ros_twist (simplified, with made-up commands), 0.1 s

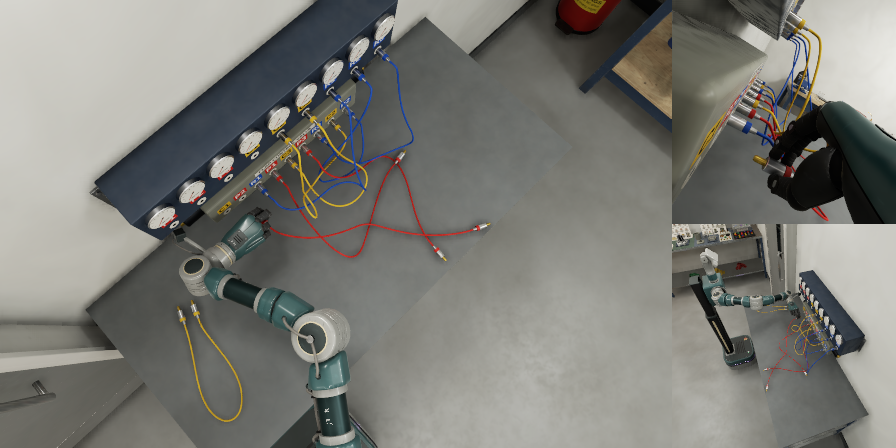R 656 -448 171, 12 -55 -82, -6 -83 55, 10, tips 14 31 124, 24 56 125, 7 57 124, -10 43 56, -22 42 51. Base. Camera 321 -393 1322, 16 -15 -97, -69 -72 0

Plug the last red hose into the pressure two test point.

twist: {linear: {x: 0.092, y: -0.003, z: 0.000}, angular: {x: 0.00, y: 0.00, z: 0.00}}
gripper: {position: 0.000}
thumb: {thumb_x: 0.003, thumb_y: 0.018, thumb_z: -0.009}
index: {index_x: 0.000, index_y: 0.000, index_z: 0.000}
middle: {middle_x: 0.000, middle_y: 0.000, middle_z: 0.000}
ring: {ring_x: 0.000, ring_y: 0.000, ring_z: 0.000}
little: {little_x: 0.000, little_y: 0.000, little_z: 0.000}
cmd_vel: {linear: {x: 0.000, y: 0.000}, angular: {z: 0.00}}
